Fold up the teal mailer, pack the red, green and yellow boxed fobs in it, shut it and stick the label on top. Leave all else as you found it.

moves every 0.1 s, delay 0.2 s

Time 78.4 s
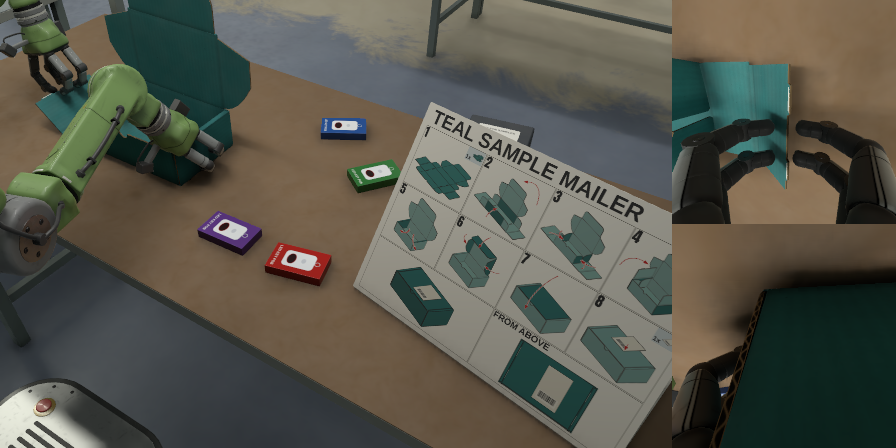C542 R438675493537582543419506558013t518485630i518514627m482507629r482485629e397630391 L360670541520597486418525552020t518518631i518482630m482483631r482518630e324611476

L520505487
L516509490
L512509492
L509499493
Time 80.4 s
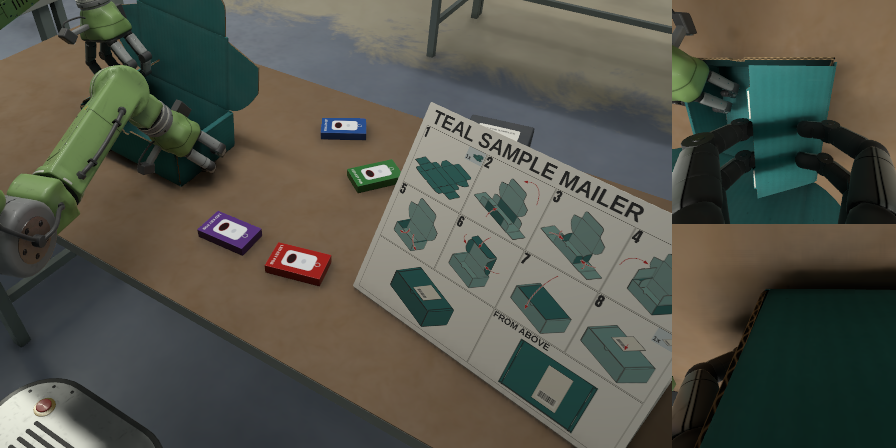C542 R438676493536582544418505558014t518483631i518513627m482504627r482482630e397630390 L402650515517598489417520552024t519520627i518481633m482480633r482521627e340603467

L509535493503501505500t500491499i500514491m500515491r500486497
Rt500505497m500495497r500507497 L501521499502500503500i500509495m500509495
L498507500t500504503i500492504m500492504r500505503
Lt500507505
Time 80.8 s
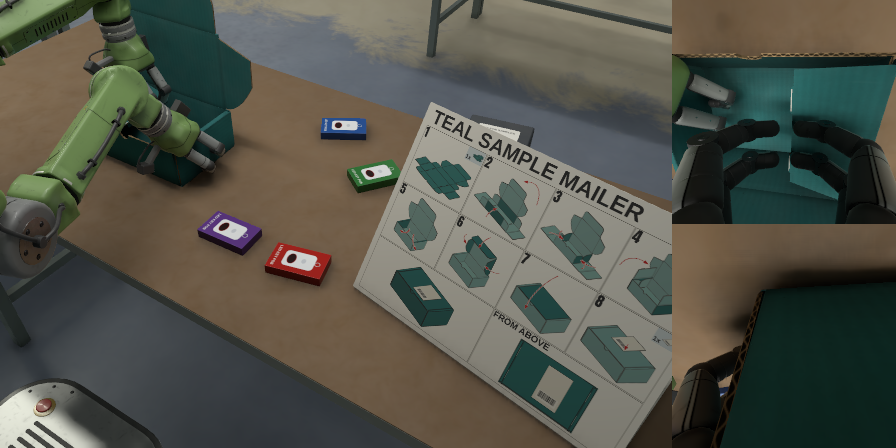C542 R438675493537582544419505558013t518484631i518513627m482506629r482485630e397630391 L408664511508599494416510553006t519513627i518492626m482492626r482511627e344607466

Lt500508505
hold
hold
hold
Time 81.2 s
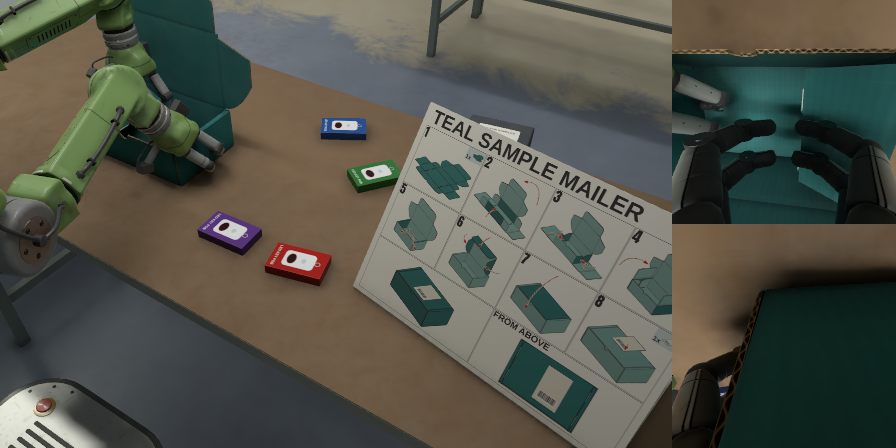C542 R438675493537582544419506558013t518484631i518513627m482506628r482485630e397630391 L408664511508599494416510553021t519519632i518483630m482483630r482517630e344608465

Lt499500500
hold
L497493501499500497500t500504499i500496500m500495500r500505500
L491474505496500493500t500510500i500490500m500490500r500510500
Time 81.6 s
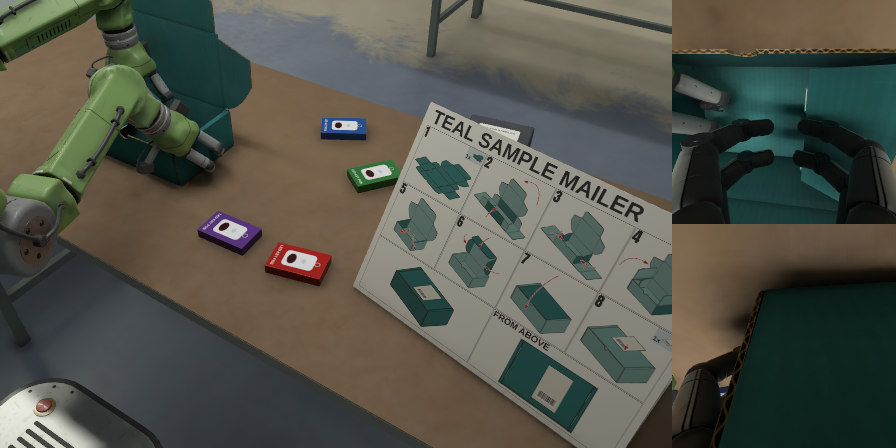C542 R438675493537582544419506558013t518484631i518513627m482506628r482485630e397630391 L408664511508599494416510553023t518521632i518482630m482482631r482518630e344608465

L483460510494500490500t500516500i500487500m500487500r500513500
L475460515495500492500t500515500
Rt500504498m500493495r500505498 L467467520497500496500t500510500
L461475523
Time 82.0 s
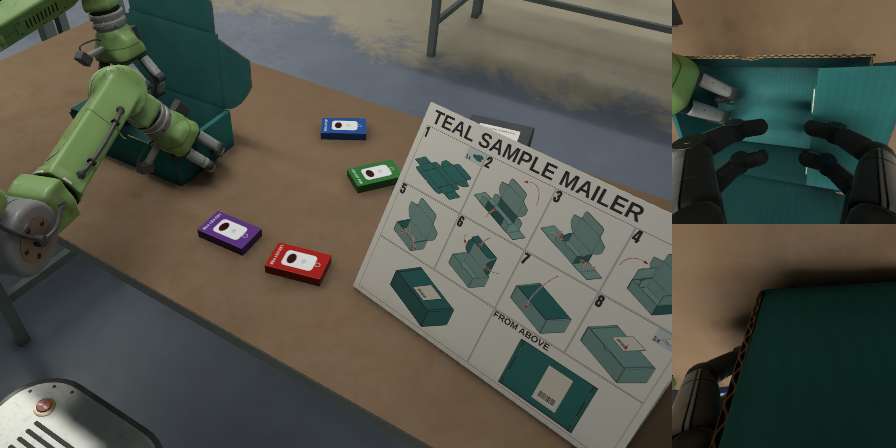C542 R438675493537582544419506558013t518484631i518513627m482507628r482485630e397630391 L403653514519598489417522552045t518533632i518472631m482472631r482528630e338604467

L458483525t500501501
L456488526t500497499e487495509
L456492527t500493499e487497511
L456496527t500493499e488497512
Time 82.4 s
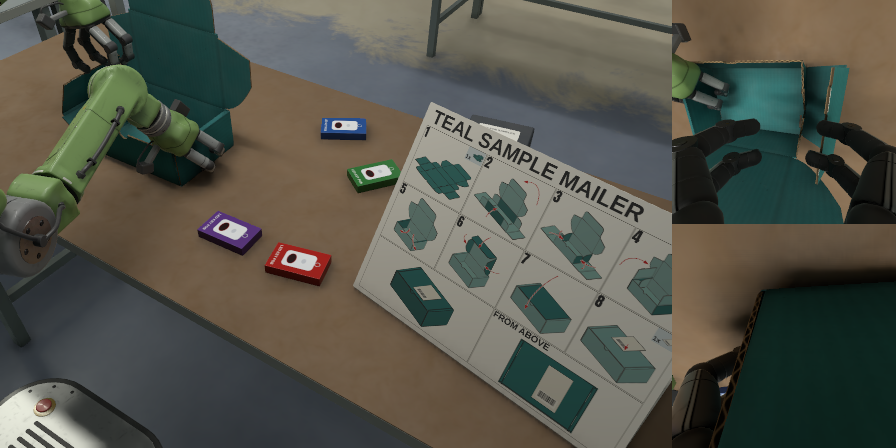C542 R438675493537582544419506558013t518484631i518513627m482507628r482485630e397630391 L387643524521597487418525552055t518539632i518468631m482468631r482532630e332600470

L457502527e488499513
Re500501499 L458510527e488505515
L463520524
L473533517
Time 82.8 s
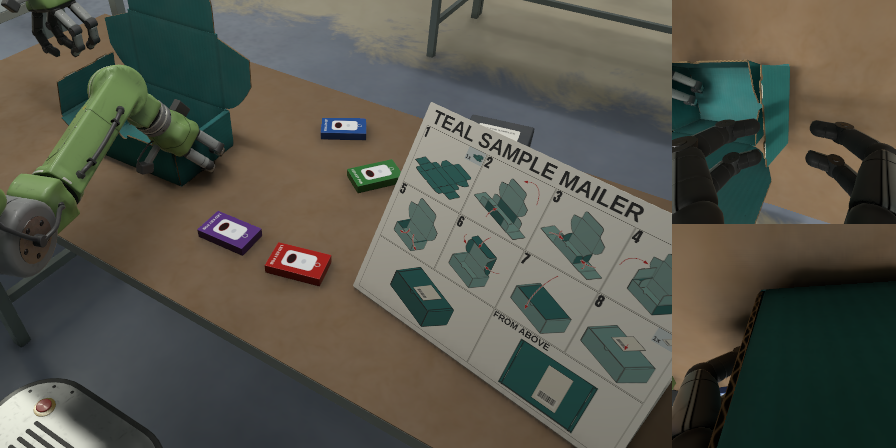C542 R438675493537582544418506558013t518484631i518513627m482507628r482485630e397630391 L368643537521597487418525552048t518532631i518468631m482468631r482532630e326600476

Rt501503499 L490537506502500500500
L516526490503500499500
L536513477504500498500
L545504471505500498500
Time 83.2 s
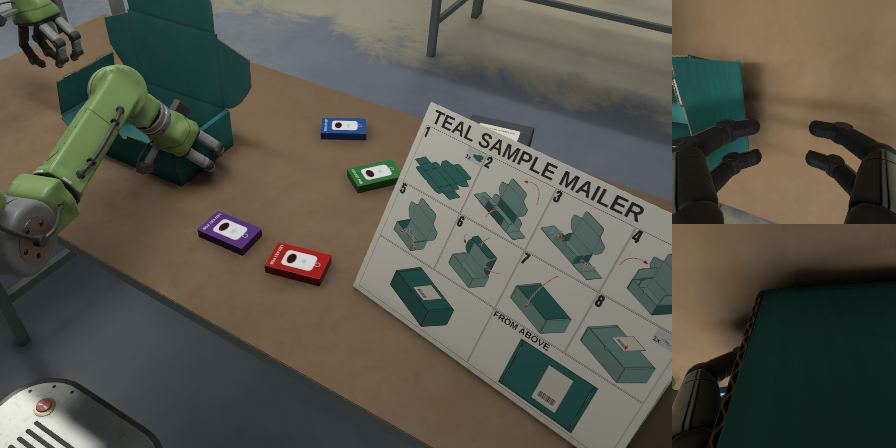C542 R438675493537582544418506558013t518484631i518513627m482507628r482485630e397630391 L360656542521597487418525552048t518532631i518468631m482468631r482532630e325607476

L544501471507500496500
L543501473511500493500
L541504473513500491500
L539510471514500491500
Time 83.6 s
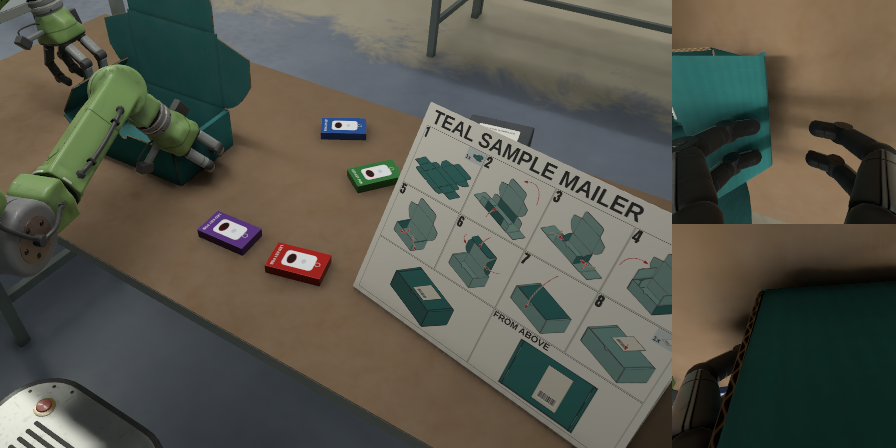C542 R438675493537582544419506558013t519484631i518513627m482507628r482485630e397630391 L378658531526597496419524554047t518532631i518469630m482468631r482532630e327613465

L532514474512500492500
L517510485507500495500
L505503495i500499502
hold
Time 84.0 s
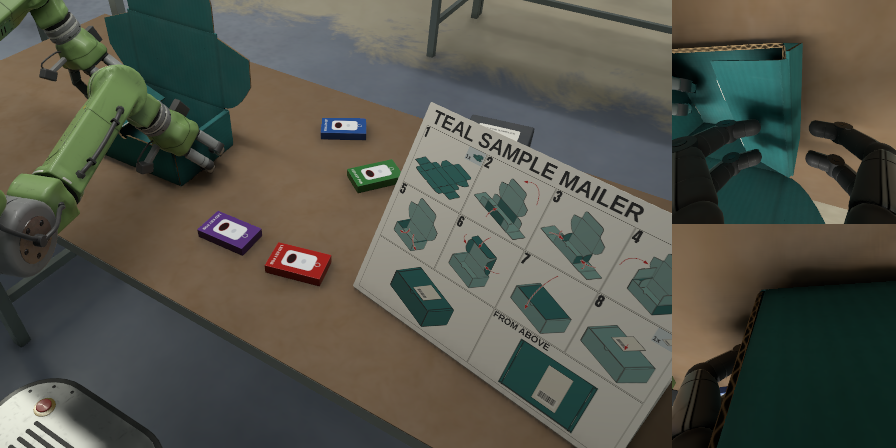C542 R438675493537582544419506558013t519484631i518513627m482507628r482485630e397630391 L394661521537592513422523558047t518532631i518469630m482468631r482532630e324620454

hold
L499505500503500499500t500496500m500505500r500496500
L499510499506500498500i500500499r500495500
L499512499507499497500i500500499m500505500r500495500
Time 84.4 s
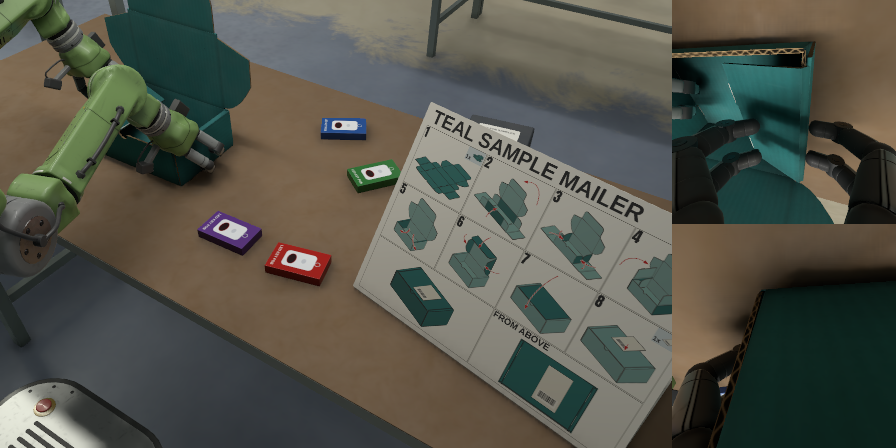C542 R438675493537582544419506558013t519484631i518513627m482507628r482485630e397630391 L394662521538591514422523559048t518532631i518468631m482469631r482532630e323621453

L499512499507499497500t500499500m500505500r500501500
L499512499508499498500i500500501m500505500r500501500
L498511499509499499500m500505500
L498511500509498499500m500505500
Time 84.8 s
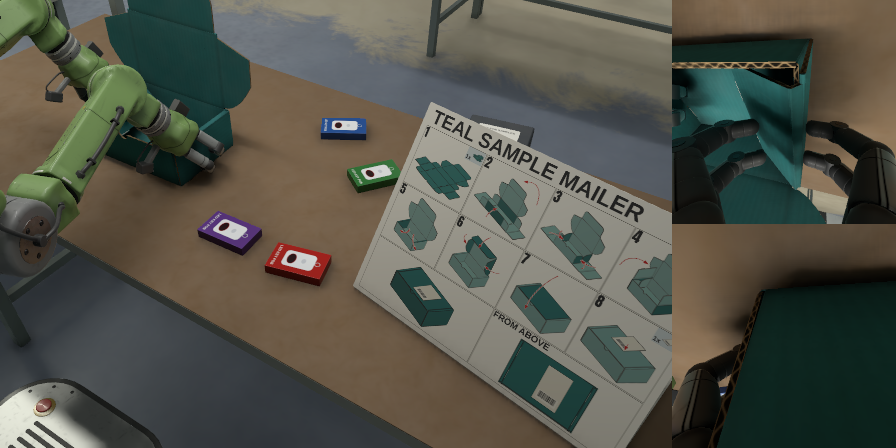C542 R438675493537582544419506558013t519484631i518513627m482507628r482485630e397630391 L394666521541588523423521560045t518528631i518467630m482475631r482529630e319624447

L498510500509497499500m500505500
L498507500509497500500m500505500
L498505500509498500500t500498499i500505499m500503499r500496499
L498504500506498501500t500492497i500513496m500511495r500488496
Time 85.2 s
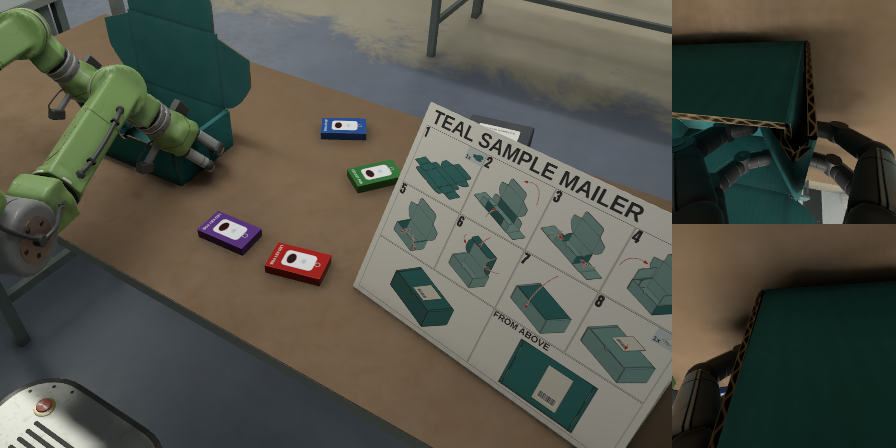C542 R438675493537582544419506558013t519484631i518513627m482507628r482485630e397630391 L393671522541584535421514560045t518528631i518467631m482480631r482529630e315627442

Rr501505499 L498504501504497502500t500487494i500521491m500518489r500480491
L498502502502498502500t500488495i500520491m500519489r500481491
L499500500501499501500t500491497i500514494m500515492r500484493
L500499499t500491498i500508499m500512496r500485495
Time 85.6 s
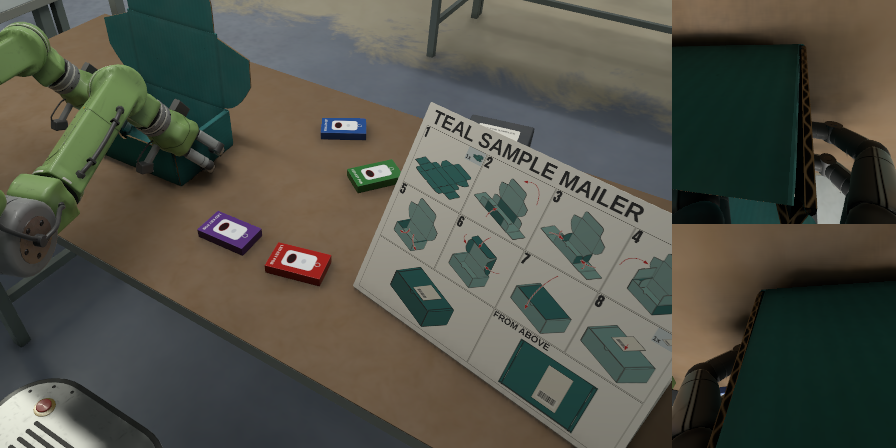C542 R438675493537582544419506558013t519484631i518513627m482507628r482485630e397630391 L392673523538582544419507558020t518519627i518483625m482491626r482519627e314628441

L500499499500499501500i500504500m500512495
L499499500500500500500i500504499m500512494
L499499500499501499500i500504498m500513493r500487493
L499499500499501498500i500505497
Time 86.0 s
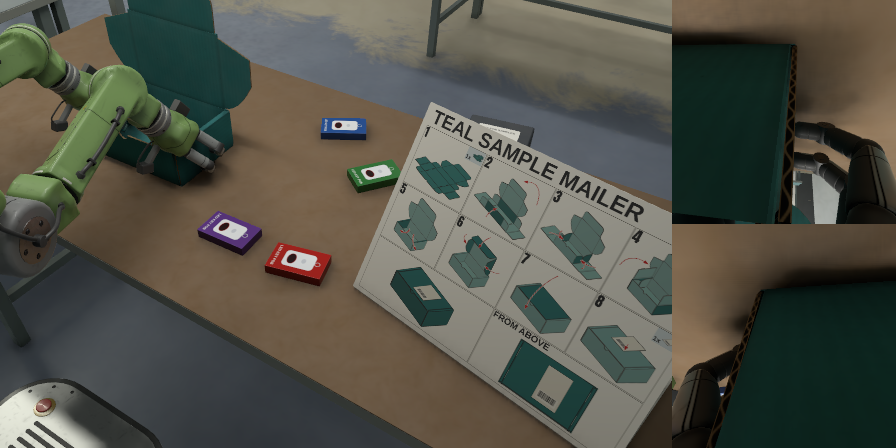C542 R438675493537582544419506558014t519484631i518513627m482507628r482485631e397630391 L391673523536582544418506557009t518515628i518490624m482492627r482515628e314628441

L499499500499501498500
L499499500499501498500
Rr501505498 L499499500499501498500
Rr501505499 Li500506496
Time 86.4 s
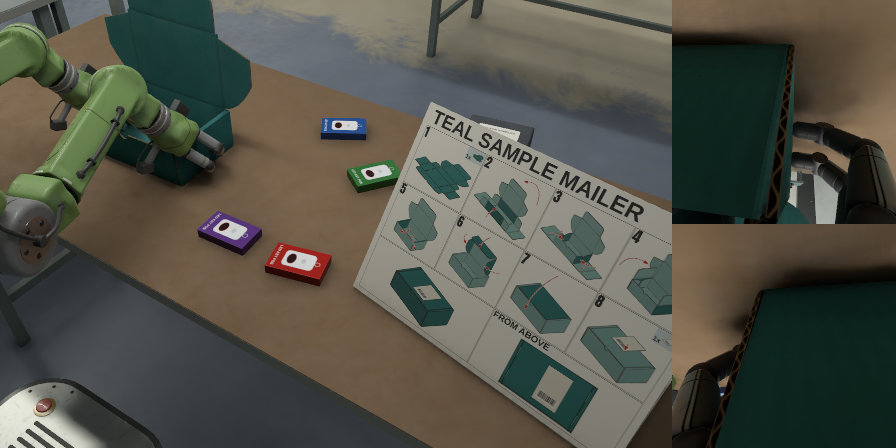C542 R438675493537582544419506558014t519484631i518513627m482507628r482485631e397630391 L391673523539582543419509558008t518514628i518490624m482492627r482514628e314628441

Rr501505499
Rm501493496r501505499
Rm501493496r501505499
Rr501505498 L499500499500500500500t501496498i500504496m500511494r500490494
Rr501505498 L499501500502498503500t501498499i500502498m500508496r500493496
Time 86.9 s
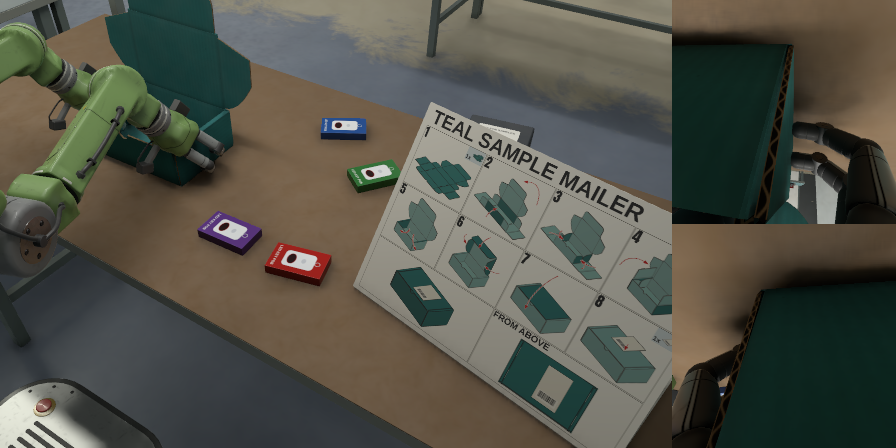C542 R438675493537582544419506558013t519484631i518513627m482507628r482485631e397630391 L391672523540581542420510559008t518514627i518490624m482492628r482514628e314628441

Rm501493496r501504499 L500503500503495506500t501500500i500500499m500505498r500496498
Rm501493496r501504499 L500505500504494507500t500502501i500498500m500504499r500497499
Rm501492495r502504498 L500507500504495507500i500497501m500502500r500499499
Rm501492495r502504498 L500510499503496506500t499502501i500497501
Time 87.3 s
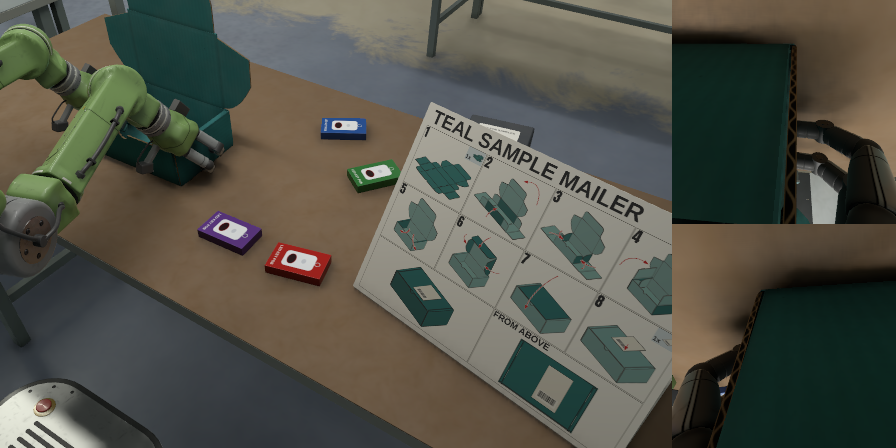C542 R438675493537582544419506558013t519484631i518513627m482507628r482485631e397630391 L391673524532582548416502554010t519515628i518489624m482492628r482514628e315628441

Rm501492495r502504498 L499513499501497504500t500501500i500494504m500503498
Rm501492495r502505498 L499515499r500499500
Rm501492495r502505498 L498516499t500495499i500502502m500507498r500494499
Rm501492495r502504498 L498516500
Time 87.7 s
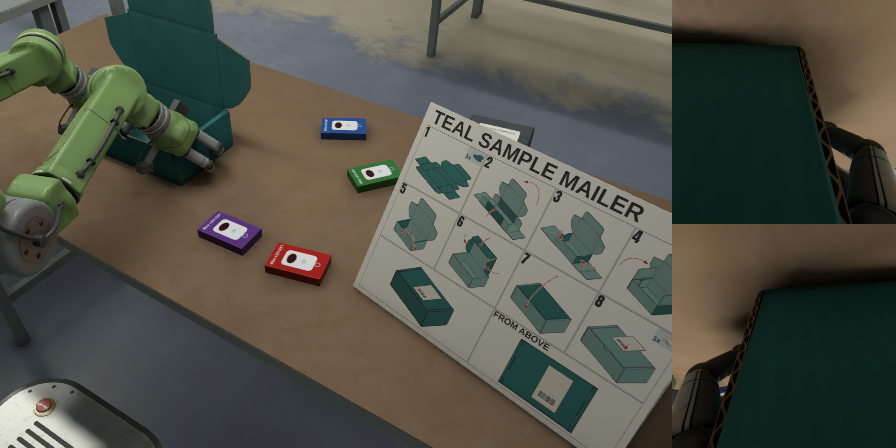C542 R438675493537582544419506558013t519484631i518513627m482507628r482485630e397630391 L391675524525582551414495550017t519517628i518484627m482492627r482516627e317628443

Rm501493495r502504498 L497517500t500495500m500505500r500494500
Rm501492495r502504499 Li500501500
Rm501492495r502505499 L498516500
Rm501492495r502505498 Lt500497499
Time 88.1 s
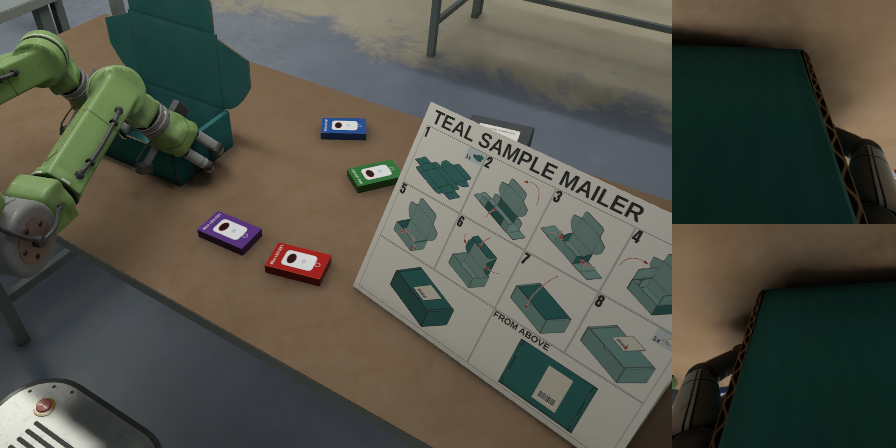C542 R437675493537582544419506558013t519484631i518513627m482507628r482485630e397630391 L391675524523583551413494550012t519515629i518487627m482494628r482515629e317628443

Rm501492495r502505498
Rm501492495r502505498
Rm501493495r502505498
Rm501493495r502505498
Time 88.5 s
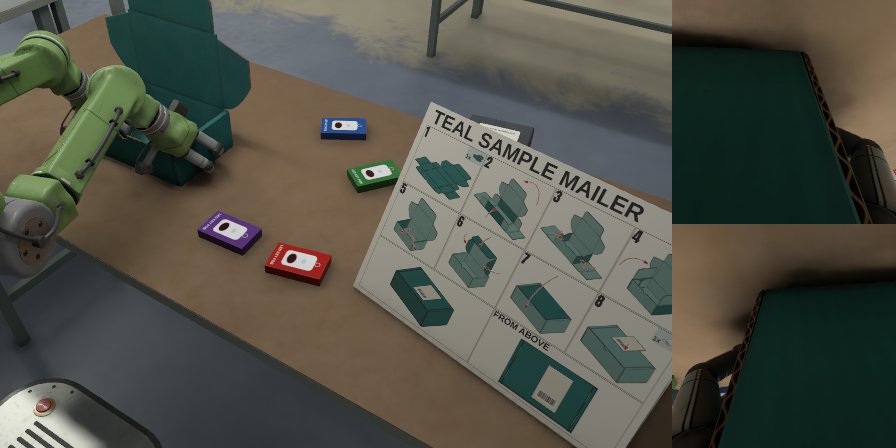C542 R437675493537582544419506558013t519484631i518513627m482507628r482485631e397630391 L391676524523583551413494549012t519515629i518487627m482494628r482516629e318628443

Rm501492495r502505498
R501502501m501494496r501503499 L498514500t500497499m500504499r500496499
R503506501501498500500t500501500m500498499r500501500 L498512500t500499500m500501500r500498500
R505510501t500499500m500501500r500499500 L498511500t500501500m500499500r500501500
R505512501t500498500i500502500r500499500 L498513500t500501500i500498500
R505514501t500497500i500503500m500502500r500498500 L498515500t500502500i500497500m500498500r500502500
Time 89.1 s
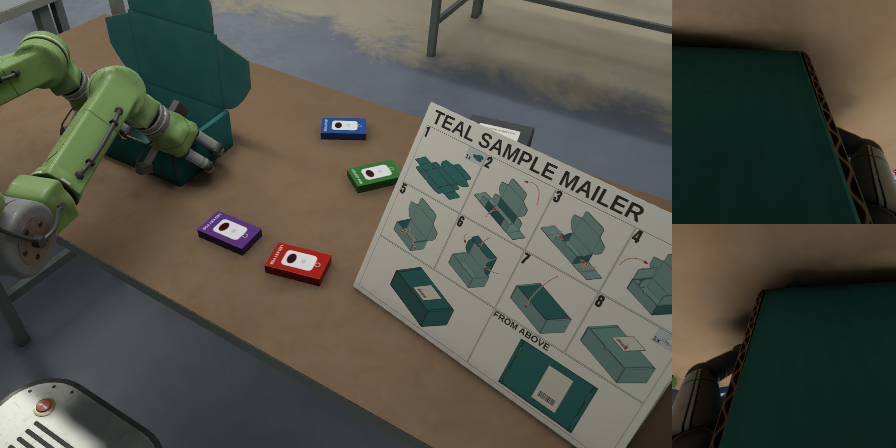C542 R438676493537582544418506557013t519484631i518513627m482507628r482484631e397631391 L391676524523583551413494549012t519516629i518487627m482494629r482516629e318628443

R505514500501498502500t500497500i500504500m500503500r500497500 L498515500t500502500i500497500m500497500r500502500
Rt500495500i500508502m500508501r500494500 L498515501t500506501i500494501m500492500r500506500
R504513499t500491501i500515504m500515502r500492500 Lt500510501i500490502m500485501r500510500
R504512500t500491502i500518506r500494500 L497513501502502497500t500506501i500487504m500486502r500507501
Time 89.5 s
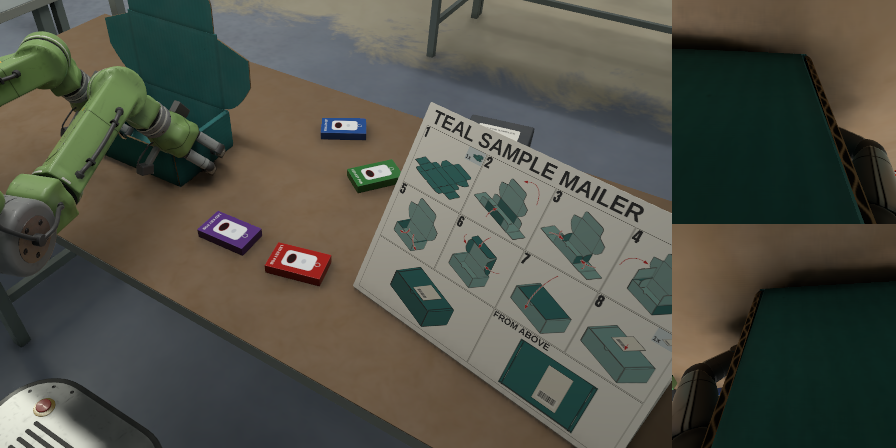C542 R438676493538582543419507558017t519481631i518514625m482509628r482482631e397630392 L391676523523583551413494549017t519518630i518485627m482491629r482519629e318628444

R504507500t499493502i500519507m500509502r500497500 L497508501i500486504r500503501
R504499500t499496501i500519507 L497501501t500499500i500487505r500499501
R504488500503495503500i500519507m500502501 L498490501501504496500i500489505
R504478499504494505500t500503498i500515506 L498478501499505494500i500491504m500499500
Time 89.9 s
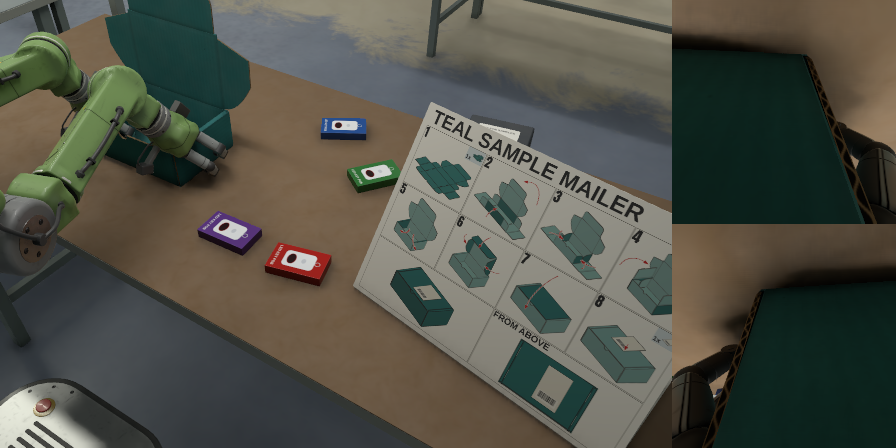C542 R438676493538582542419507559035t518471632i518523627m482523630r482475631e397630392 L391676523523583551413494549034t519526631i518476628m482477630r482526630e318628443

R502469499502495505500t500504498i500500501m500501500 L498469500497504495500i500500501m500499500
R500464499498497505500i500489498 L499464499494502499500i500506498
R500465499493499507500i500487498 L499465500491501503500i500508498
R502467500489500508500i500491498 L499467502489501506500
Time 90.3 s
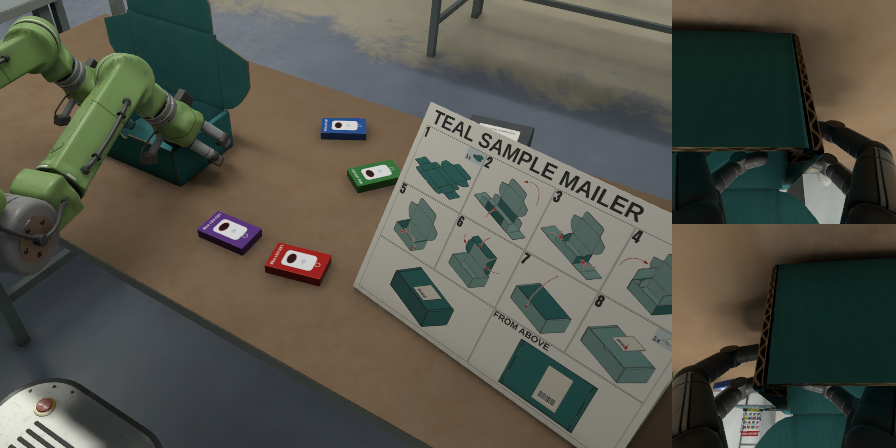C542 R439666493531583546416501554047t518474631i518537633m482525631r482475631e398628393 L391666524528584547415499553041t519525631i518468633m482475631r482525630e317625444

R504471500486500508500i500495499e513476534 L498472503487501508500e513490514
R505475499486500508500 L497475504486500509500
R503484498491500506500 L497483503490500507500
R500492498496500503500 L498492501
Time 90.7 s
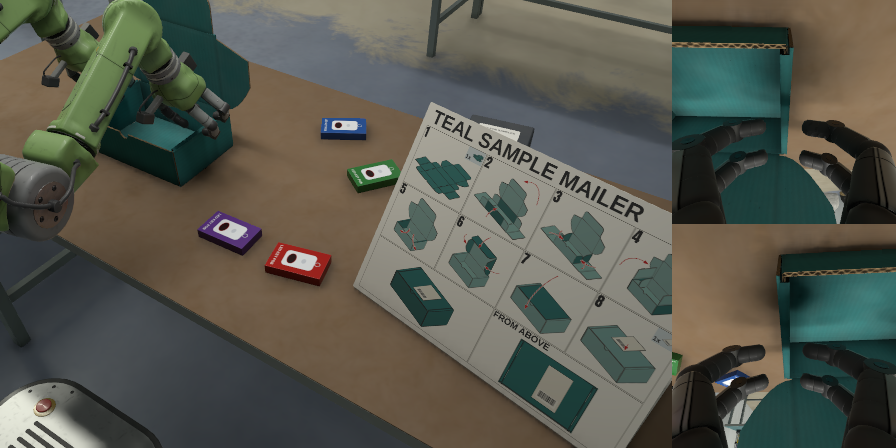C542 R440653493521593532416500554035t518475630i518526631m482525631r482475631e403619406 L390653524521592532416501554034t519525631i518475631m482475631r482525630e326618453

L498497499499500501500
hold
hold
hold
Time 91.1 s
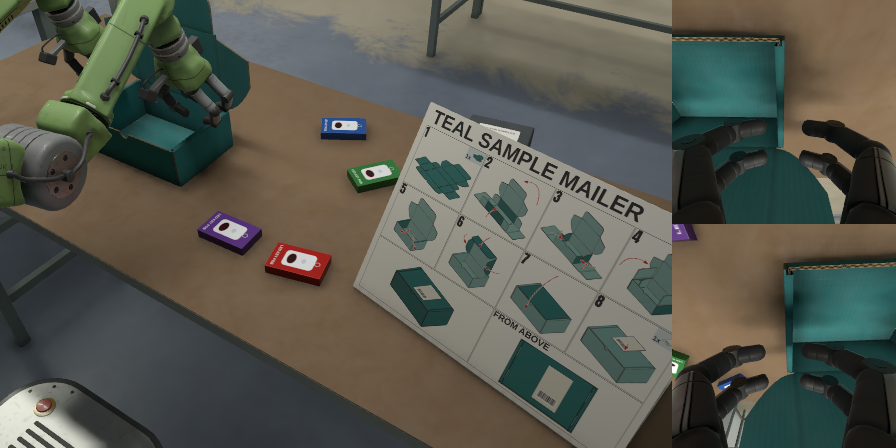C542 R440650492517595526416500553034t518475630i518525631m482525631r482475631e404618408 L389650525517595526416500554034t519525631i518475631m482475631r482525630e328616456

hold
R500500499
hold
R500500498
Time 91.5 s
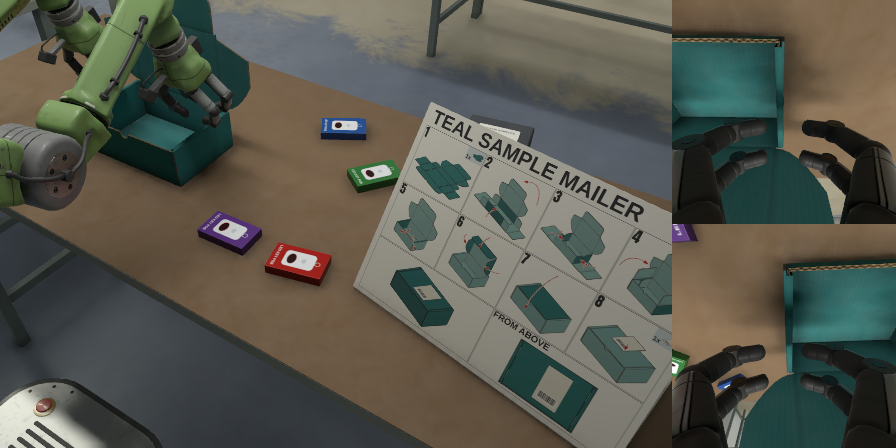C542 R441650492517595526416500554034t518475630i518525631m482525631r482475631e404618408 L389650525517595526416500554034t519525631i518475631m482475631r482525630e328616456

hold
hold
hold
R513500481497498501500t500494500i500506500m500506500r500494500 L492499497497494501500t500506500i500494500m500494500r500506500
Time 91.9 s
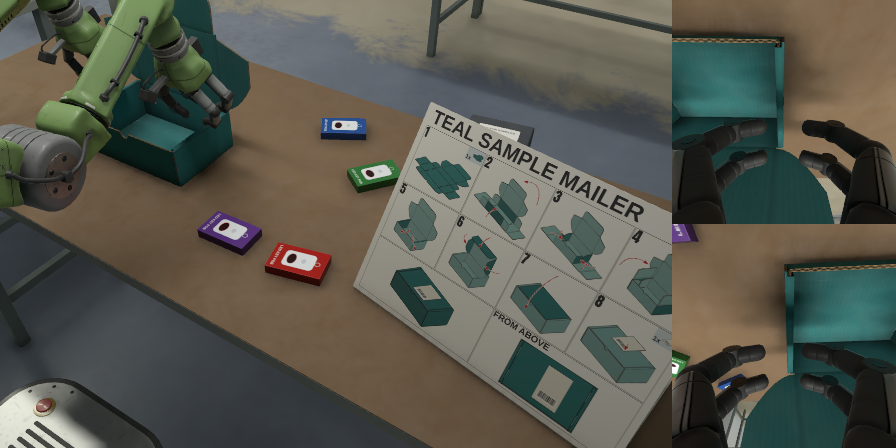C542 R441650492517595526416500554034t518475630i518525631m482525631r482475631e404618408 L389650525517595526416500554034t519525631i518475631m482475631r482525630e328616456

R525501463495496502500t500490505i500512506m500512506r500488506 L485498495495489501500t500510504i500488506m500488506r500512506
R530502454495496503500t500488511i500514512m500514512r500486512 L482497494494487501500t500513511i500486513m500484514r500517514
R530502453495496503500t500483515i500513513m500513513r500487513 L482498494494486501500t500518515i500487513m500487513r500513513
R531502454494496502500t501483511i500514509m500514509r500486509 L482498495494486501500t500519511i500486508m500487508r500513508
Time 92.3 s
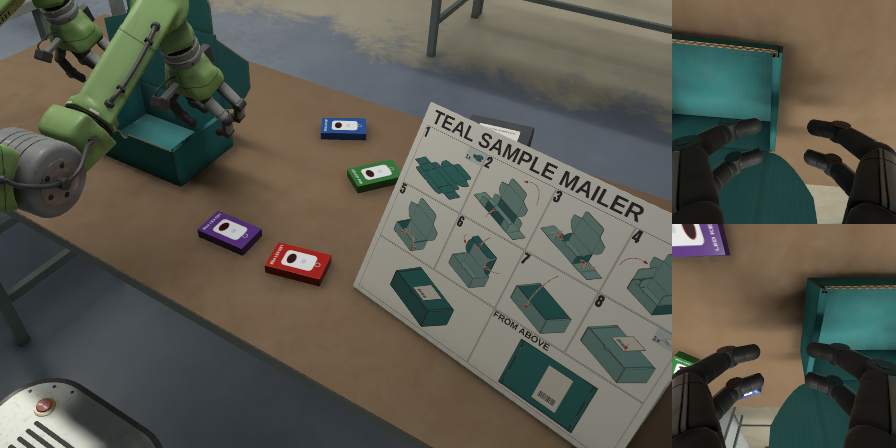C542 R449651480513597522413500550055t518465636i518536637m482536637r482464637e405617403 L384650523513597522409502542055t519535636i518464638m482464638r482536638e327614455

R531503455493496502500t501482505i500519505m500519505r500481505 L481498496494487502500t500519505i500482504m500482504r500517504
R530503455493496502500t500484501i500520502m500520502r500480502 L482498496494487502500t500517501i500480502m500480502r500520502
R530502455494496502500t500482499i500520500m500520500r500480500 L482498495494487501500t500517500i500480501m500480501r500520501
R530502455494496502500t500488500i500515500m500515500r500485500 L482498495494487501500t500513500i500484500m500485500r500516500
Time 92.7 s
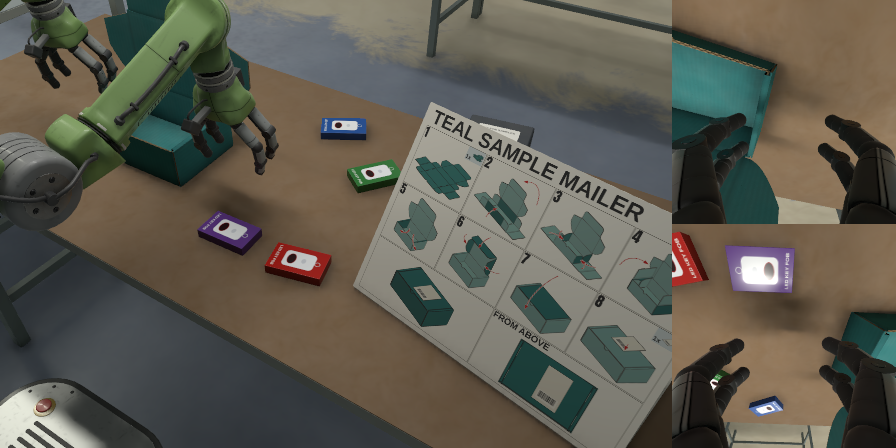C542 R462652460508599515410501544100t519442647i518558647m482558647r482442647e407615398 L376649521507599516403503523101t519559647i518443647m482442647r482557647e325611455

R530502455494496502500t500493500 L481498495494486502500
R530502454494496502500t500495500 L481498495493486502500t500503500
R530502455494496502500t500496499m500501500r500499500 L482498495493487501500
R529502457494496502500t500498500 L482498495494488501500
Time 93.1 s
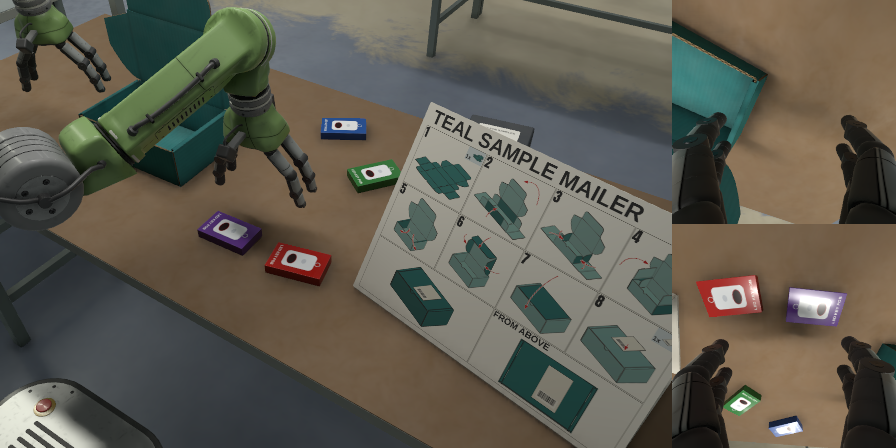C542 R475653441503600508408500539126t518429647i518573647m482573647r482427647e410612395 L368648519502600507400502502126t519572647i518427647m482427647r482573647e324608455

R527501461494496502500 L483498496495489502500e497497501
R517501474496497501500t500501500e510490499 L489499497497492501500e500502502
R507500488
L498500499499499500500
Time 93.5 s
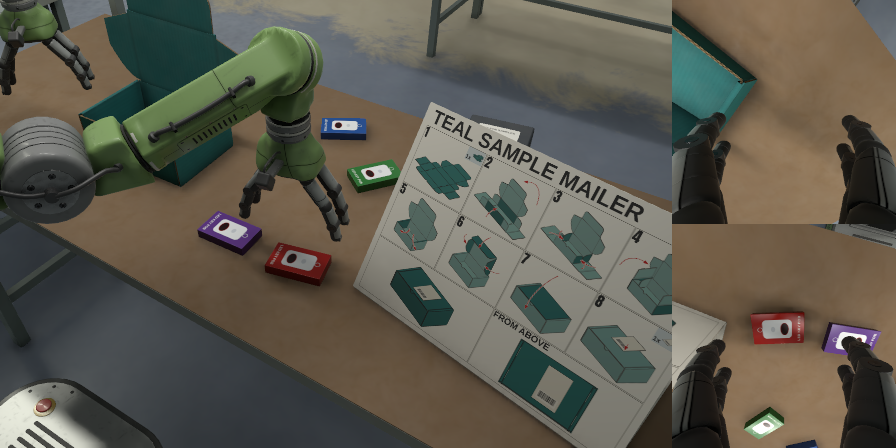C542 R485654425500600501406499534126t518427647i518573647m482573647r482427647e416608395 L362648518500600501401501487126t519573647i518427647m482427647r482573647e322606455

R499499499
hold
hold
hold
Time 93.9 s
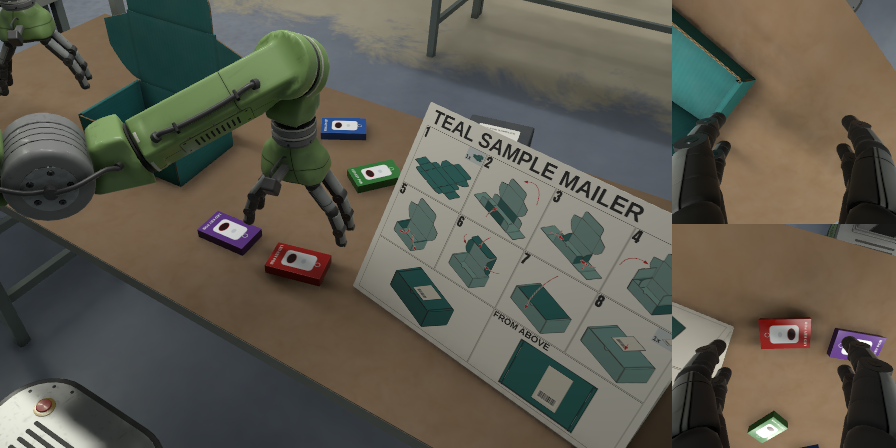C542 R486654424500600500406500534126t518427647i518573647m482573647r482427647e416607394 L362648518500600500401500486126t519573647i518427647m482427647r482573647e322606455

hold
R499499500
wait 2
R497520498t500503500i500498500m500498500r500502500
R495540496t500508500i500493500m500492500r500508500
R496544496t500512500i500489500m500489500r500511500
R499535498t500510500i500490499m500490499r500510499
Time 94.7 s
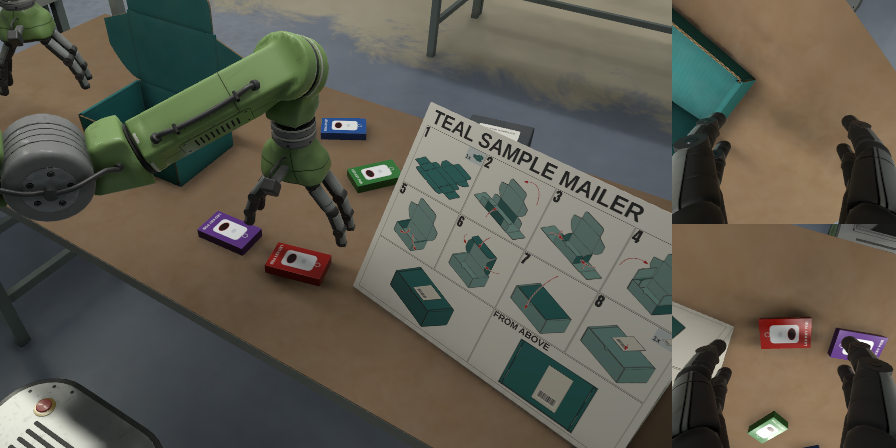C542 R485660424500600500406500533126t518429647i518571647m482572647r482428647e414611394 L362648518500600500401500486126t519573647i518427647m482427647r482573647e322606455

R499525499t500507500i500490499m500490499r500510499
R499517499t500505500i500490500m500489500r500511500
R499507500t500505500i500489500m500489500r500511500
R499502500t500505500i500495500m500495500r500505500
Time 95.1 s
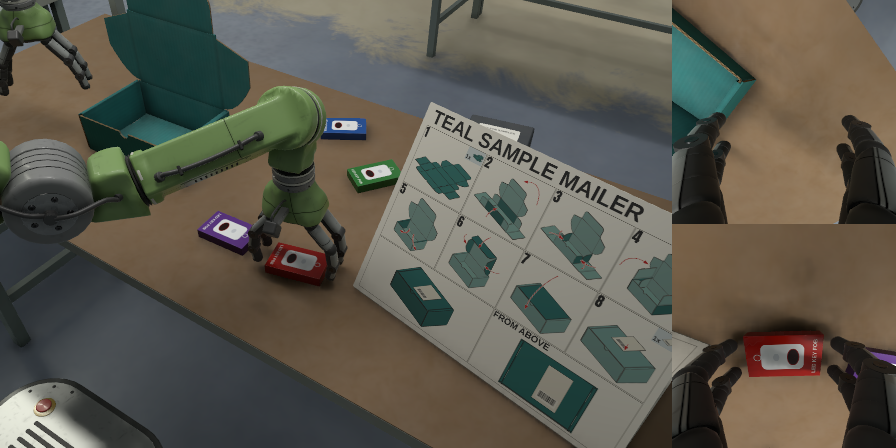C542 R484674423500600500406500533099t518442647i518557647m482557647r482443647e413616393 L362648518500600500401500486126t519573647i518427647m482427647r482573647e322606455

Rt500507500i500501500m500501500r500499500
R499499499t500497500i500496500m500496500r500504500
Rt500501500i500487500m500487500r500512500
Rt500506501i500480500m500480500r500519500
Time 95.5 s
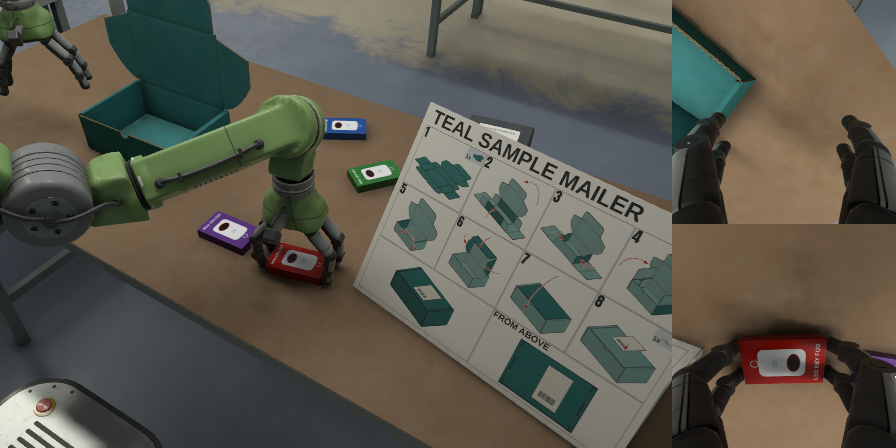C542 R485675423500600500406500534090t518447647i518553647m482553647r482446647e413617393 L362648518500600500401500486126t519573647i518427647m482427647r482573647e322606455

Rt500509501m500481500r500521500
Rt500509501
hold
Rm500483499
R499494500
R499487500
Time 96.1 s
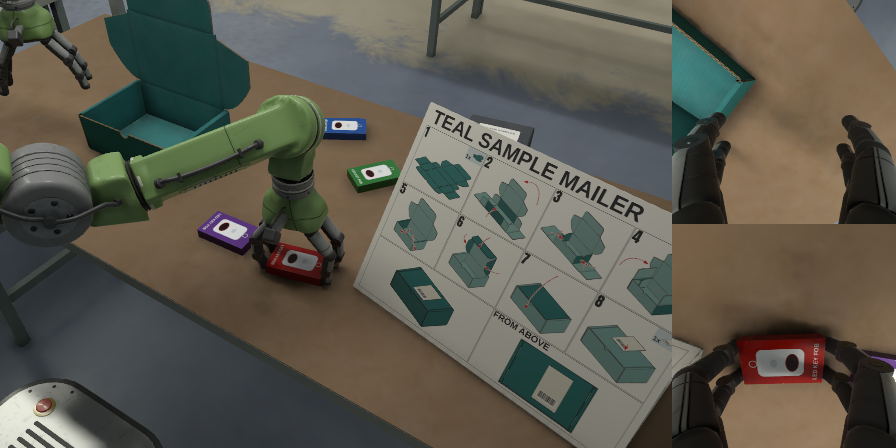C542 R484675423500600500406500534087t518446647i518549647m482550647r482447646e413617393 L362648518500600500401500486126t519573647i518427647m482427647r482573647e322606455

R500477499
R499472499
R499480500
hold
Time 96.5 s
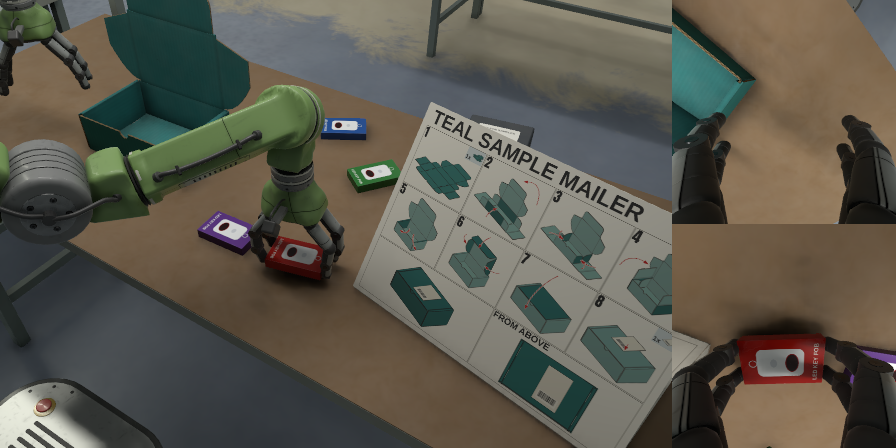C542 R485668423500600501406500533087t518446647i518549647m482549647r482447646e414614393 L362648518500600500401500486126t519573647i518427647m482427647r482573647e322606455

hold
hold
R483495514499496500500
R466490530500491500500
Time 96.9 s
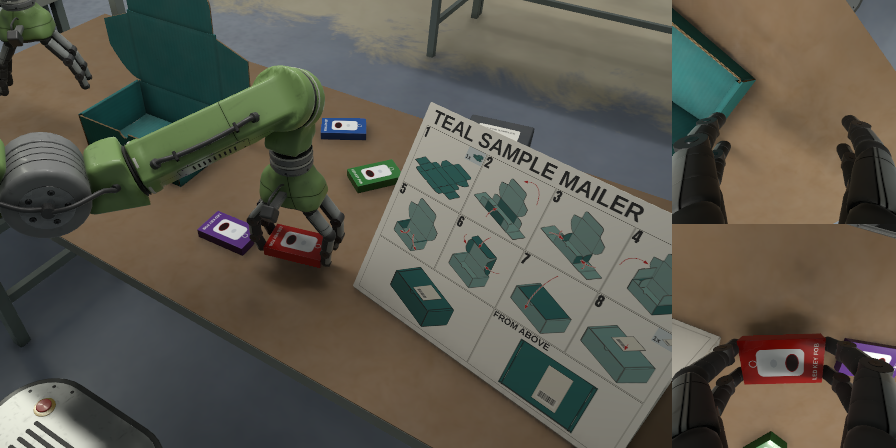C542 R484665423500600500406500534087t518446647i518549647m482549647r482447646e414613394 L362648518500600500401500486126t519573647i518427647m482427647r482573647e322606455

R459488538500489500500
R458488538500488500500
R459489538500488500500
R460490538501488501500
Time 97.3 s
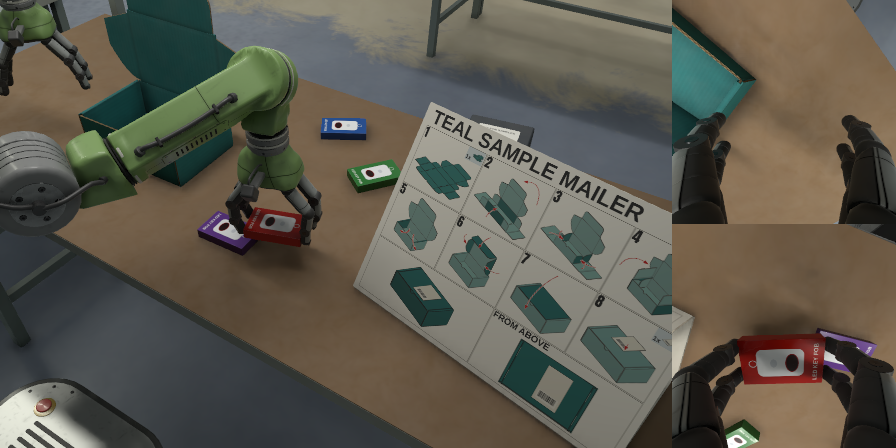C542 R472662436501600499402501522087t518446647i518549647m482549647r482447646e407612394 L362648518500600500401500486126t519573647i518427647m482427647r482573647e322606455

R460490538501487501500
R460490539501487501500
R460491540500486501500
R461491540500485501500
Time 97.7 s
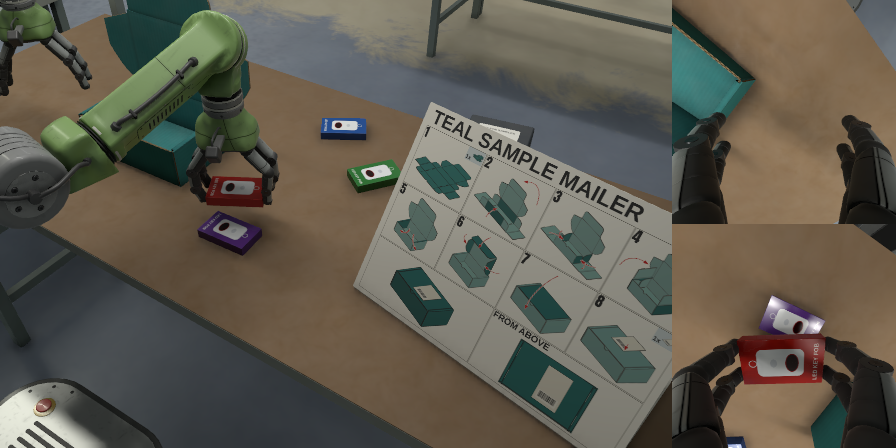C542 R455657452501600500400501503087t518446647i518549647m482549647r482447646e404611397 L362648518500600500401500486126t519573647i518427647m482427647r482573647e322606455

R461492540501485501500
R462492540501484500500
R462493541501482500500
R463493541501481501500
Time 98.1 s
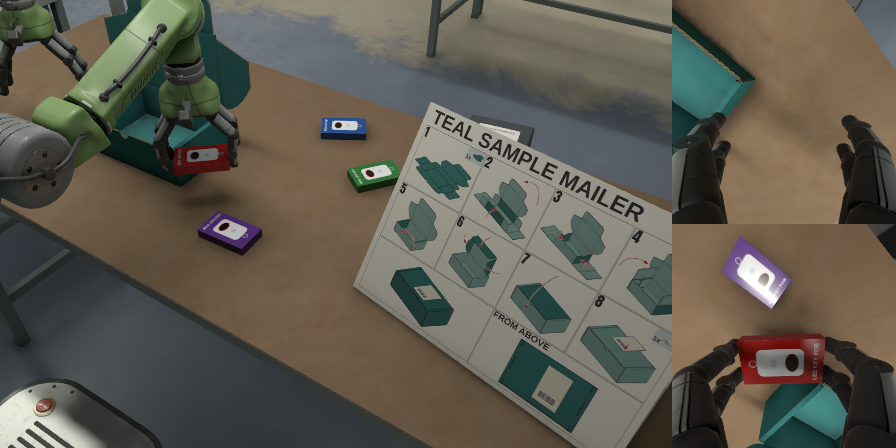C542 R438654470501600499402500482087t518446647i518549647m482549647r482447646e404609405 L362648518500600500401500486126t519573647i518427647m482427647r482573647e322606455

R464494542501479501500
R465494543501477501500
R469495543501473501500
R474497541501470501500
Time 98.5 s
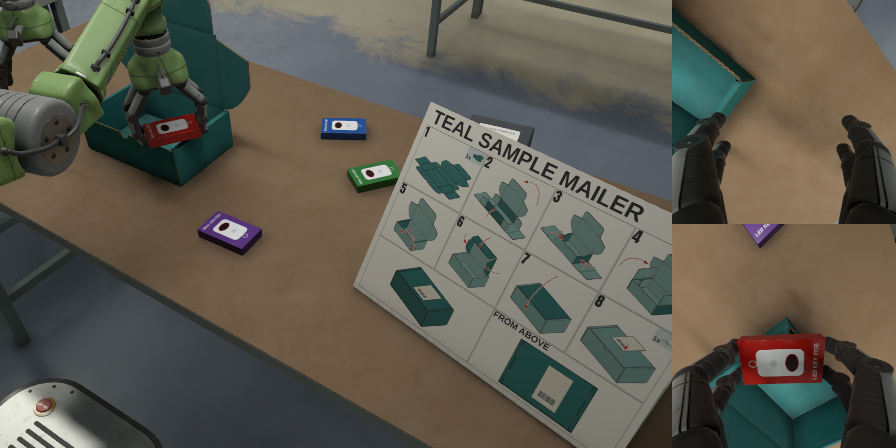C542 R423652488501600499411500454087t518446647i518549647m482549647r482447646e403606418 L362648518500600500401500486126t519573647i518427647m482427647r482573647e322606455

R483500535501469500500
R493506527501472500500
R500522517501482500500
R503538509e502509505 Le501501501
